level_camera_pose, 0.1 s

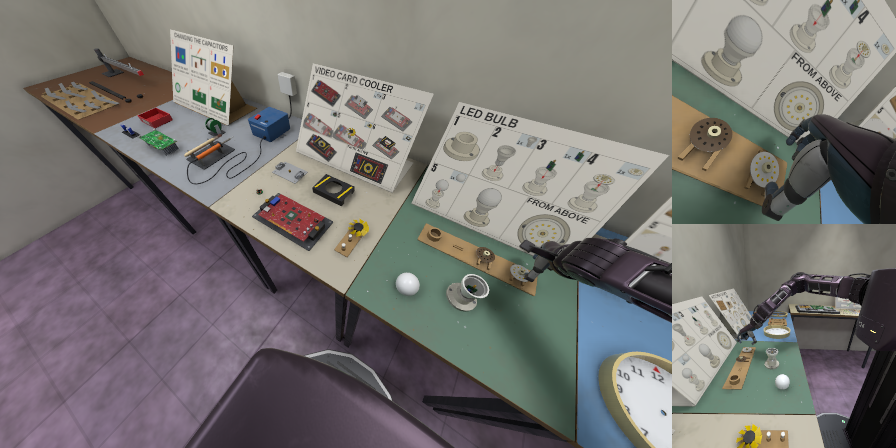R 469 496 242, 0 100 0, 69 0 72, 36, tips 13 7 95, 12 73 97, 6 37 62, -8 34 55, -18 32 50. Base. Camera 548, 0 80 60, 100 0 0
R617624310500600500569500572036t500500500i500500500m500500500r500500500l500500500 B500500500

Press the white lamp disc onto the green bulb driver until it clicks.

R617627310500600500569500572022t501511495i501490494
